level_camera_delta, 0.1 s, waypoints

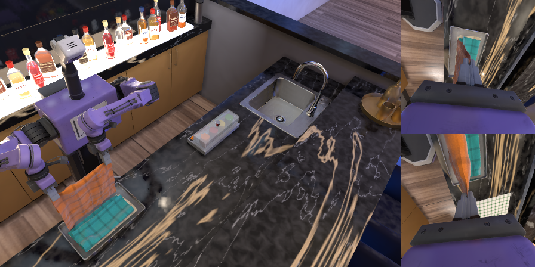R -467 971 540, 16 98 -13, 74 -20 -64, 3. L -314 973 715, 15 98 -13, 74 -20 -64, 3. Base. Camera 1261, 6 73 68, 100 -8 0

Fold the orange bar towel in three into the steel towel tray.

R520525483502502503499 L521525483502502503502 B500500500
